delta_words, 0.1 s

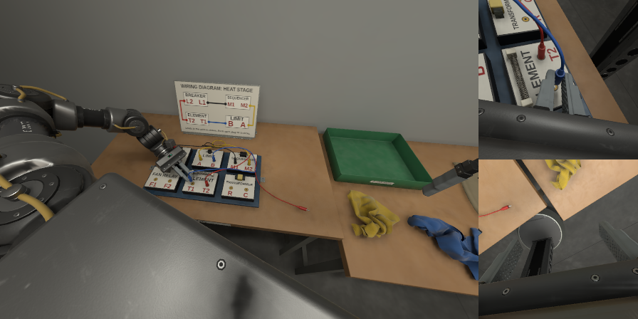R 450 301 123, 0 100 0, 88 0 -47, 110. L -206 555 336, 65 57 -50, -61 0 -79, 12. Base. Head 28 53. Camera 641, 0 79 61, 100 0 0

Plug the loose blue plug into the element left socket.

R right 0 L down 1 close 11 B500500500 E499500
